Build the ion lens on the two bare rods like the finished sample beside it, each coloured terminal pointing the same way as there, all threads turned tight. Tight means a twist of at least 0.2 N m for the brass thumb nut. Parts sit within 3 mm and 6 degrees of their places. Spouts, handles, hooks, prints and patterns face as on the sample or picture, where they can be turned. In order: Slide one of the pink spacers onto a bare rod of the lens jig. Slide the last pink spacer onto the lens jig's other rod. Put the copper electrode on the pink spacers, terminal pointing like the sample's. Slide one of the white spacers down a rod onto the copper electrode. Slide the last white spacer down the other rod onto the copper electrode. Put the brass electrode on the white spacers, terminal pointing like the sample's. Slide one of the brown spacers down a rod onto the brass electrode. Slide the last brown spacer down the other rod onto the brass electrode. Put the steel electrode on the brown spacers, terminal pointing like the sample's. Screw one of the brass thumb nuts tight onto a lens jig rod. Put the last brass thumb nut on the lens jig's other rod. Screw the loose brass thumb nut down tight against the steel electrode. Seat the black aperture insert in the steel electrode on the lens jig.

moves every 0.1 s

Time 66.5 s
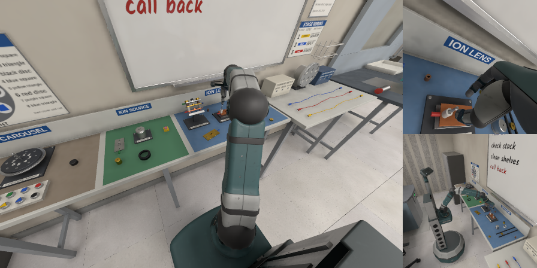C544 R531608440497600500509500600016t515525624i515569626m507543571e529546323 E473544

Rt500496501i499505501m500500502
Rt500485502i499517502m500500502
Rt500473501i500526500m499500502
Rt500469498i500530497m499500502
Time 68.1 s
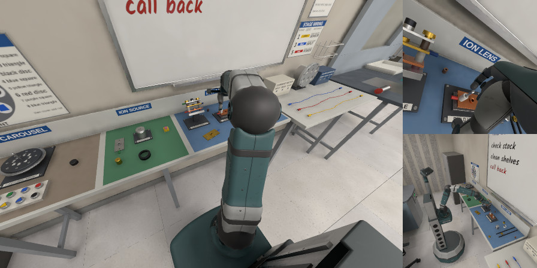C544 R525610423498600502504498600041t516509618i516585618m506543574e527539309 E473544

R483521458500496499500t500500499i499500499m501500500
R482522459500495499500t499500498
R482524460500495499500t498500497m500500501
R484526463500496499500t499500498i500501500
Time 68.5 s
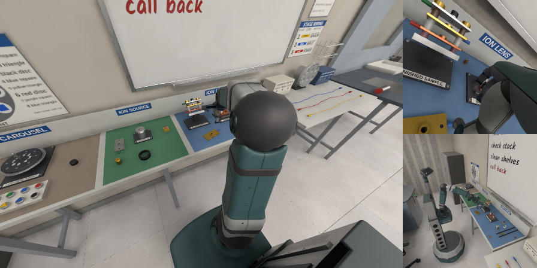C544 R519618407499600503497497600040t515509617i515585617m507543574e526534295 E473544

R485526466500496500500t500500499
R489524475499497500500
R493520486499498500500
R496513494
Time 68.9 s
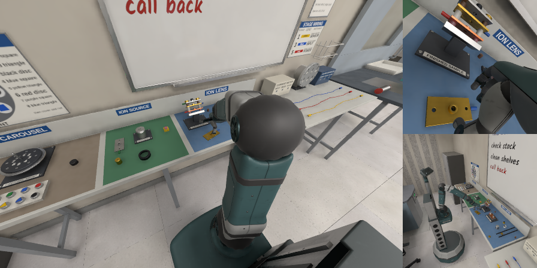C544 R514629396500600503493497600040t515509616i515585617m506543575e526533289 E473544

hold
hold
hold
R500501501i500499499
R500503500t501505493i501495493
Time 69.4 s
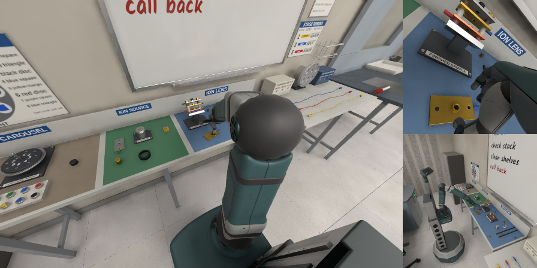C544 R514630396500600502493498600040t515509616i515585617m506543575e526533290 E473544

R500507500i501495493
R500511500t501504493i501496492
R500514499t501504496i501496496
R500515499i500495498
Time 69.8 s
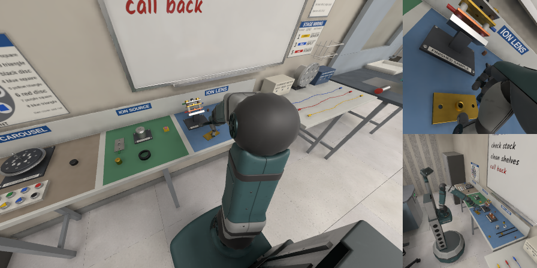C544 R514634395500600502493498600031t516515608i516578608m506543575e526534292 E473544

R500514500t500505499i500495500
R500512500t500505499i500495500
R500509500t501505499i501495500
R500506500i501495500
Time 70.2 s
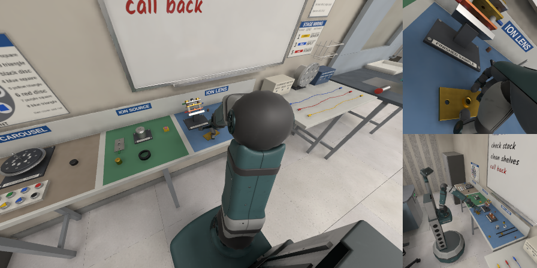C544 R514639395500600502493498600022t516521606i517572608m506543575e525534295 E473544

R500504500i501495500
Rt500501500i500495500
Rt500503500i500495500
Rt500504500i500495500
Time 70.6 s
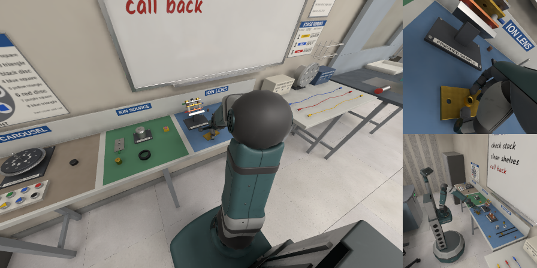C544 R514640395500600502493498600016t517524606i517566607m506543574e525535296 E473544

Rt501504500i501495500
Rt501504500i500501500
Rt501504500
hold
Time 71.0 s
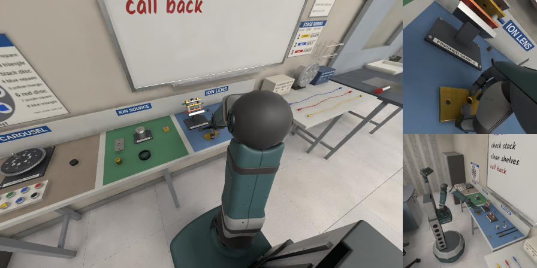C544 R514640395500600502493498600010t518529606i518565607m506543575e525535296 E473544

Rt500501500i499500500
Rt500506497i501492497m500500498
Rt501514493i503484492m500500497
Rt502520490i504481489m500500497
Rm500500497
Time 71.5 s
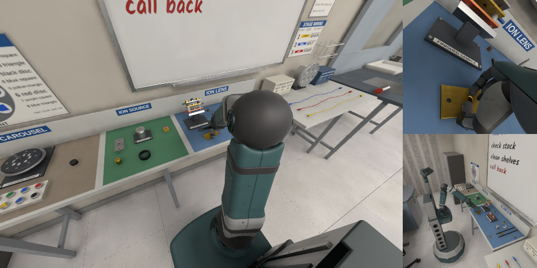C544 R514640395500600502493498600005t518532605i518561606m506543572e525535296 E473544

Rt502520490i504481489m500500497
Rm500500497
R500500500i504480488m500500497
R500496500m500500497
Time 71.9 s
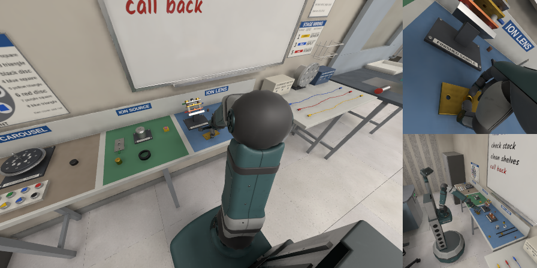C544 R514640395500600503493497600004t519534606i518561608m506543568e525534296 E473544

R501490501
R503479505t500517489i503482488m500500497
R506471510500502500500
R511464520500503500500i503481487m500501498
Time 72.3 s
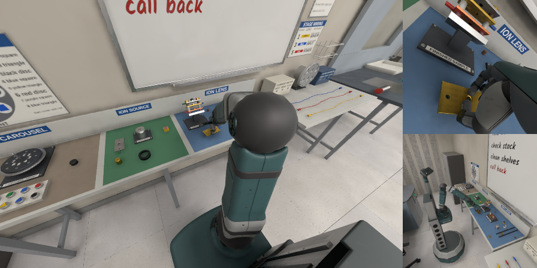C544 R515632398500600502494498600003t519534606i519561608m506543565e526534293 E473544

R517463529500505500500t501518488i503480486m500501498
R521468536499505501500t501520487i503478485
R523473540499506500500m500501499
R524476542500505500500
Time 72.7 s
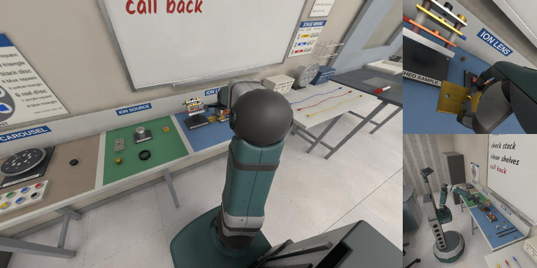C544 R521620410499600501500499600004t519534606i519561608m506544563e527536300 E473544

R526479542500505500500
R526482543500505500500
R526485544500505501500
R525490543501505500500
